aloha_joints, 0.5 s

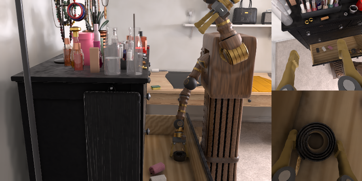R joints 33 -4 61 32 -54 -12 -84, 281 56 21, 0 52 -85, 100 1 0, 95. L joints 154 -11 -99 110 66 -100 83, 277 479 872, 68 -10 -73, -1 -99 13, 100. Torso joints 577. Camera 485 1637 926, 5 -96 -28, -100 -6 0
[2.695, -0.193, -1.722, 1.925, 1.144, -1.747, 1.450, 1.00, 0.574, -0.072, 1.071, 0.565, -0.951, -0.214, -1.467, 0.95, 0.577]

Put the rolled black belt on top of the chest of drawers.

[2.700, -0.195, -1.727, 1.908, 1.140, -1.758, 1.464, 1.00, 0.652, -0.058, 0.908, 0.680, -0.869, -0.137, -1.378, 0.63, 0.608]
